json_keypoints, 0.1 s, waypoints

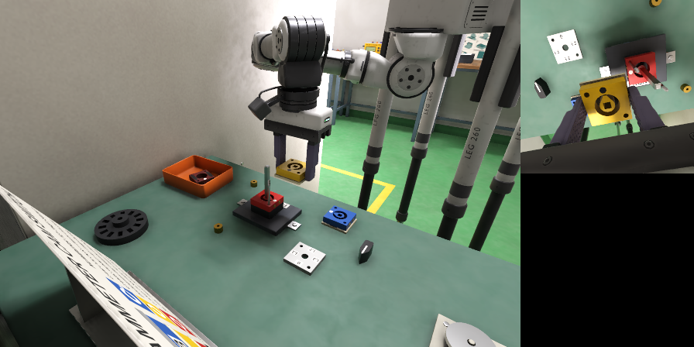R 655 105 136, -1 0 -100, 40 -92 0, 55. Base. Camera 945 510 390, -41 -78 -47, -88 48 -1
{"arm": {"points": [655.5, 105.2, 255.8, 640.0, 139.5, 135.9, 669.6, 70.9, 135.7]}, "base": [0.0, 0.0, 0.000]}

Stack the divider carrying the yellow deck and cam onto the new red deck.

{"arm": {"points": [672.6, 65.4, 263.0, 659.1, 95.1, 143.0, 684.6, 35.3, 142.9]}, "base": [-0.6, -0.4, 0.000]}
